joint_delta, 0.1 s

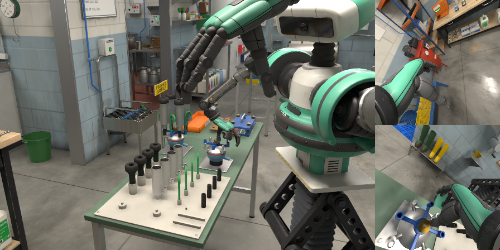R joints 39 95 -85 73 -70 85 -2, 118 -628 132, -1 0 -100, -89 46 1, 81, tips 10 4 126, 24 100 126, 6 100 125, -10 40 66, -21 39 59. L joints 15 114 20 89 112 -87 7, 380 459 669, 0 1 -100, -100 0 0, 96, tips 15 12 123, 21 -106 124, 4 -106 125, -13 -107 122, -28 -104 102. Torso joints 385. Base. Camera 486 902 780, -11 -94 -34, -99 11 -1

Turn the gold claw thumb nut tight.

R506477510457493518484514t499485497i500500500m500500500r500500500l501500500 L501500500501500500501500 B500500500
